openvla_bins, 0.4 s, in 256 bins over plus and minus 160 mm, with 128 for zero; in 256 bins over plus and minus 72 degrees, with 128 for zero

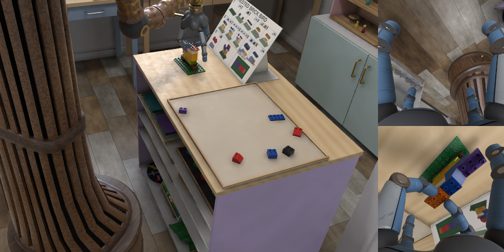R 19 -370 1893, -6 77 63, 89 -25 38, 25, tips 0 -23 162, 115 0 177, 0 22 162, -115 0 177. L -735 -249 2089, -5 78 62, 86 -28 42, 195, tips 0 110 179, 110 0 179, 0 -110 179, -110 0 179. Base. Camera 1787, 5 -78 -62

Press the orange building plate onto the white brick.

128 125 126 128 128 128 13 128 128 128 128 128 128 128 128 128 128 128 128 128 128 128 128 128 128 255 128 128 128 128 128 128 128 128 128 128 128 128 128 128 128
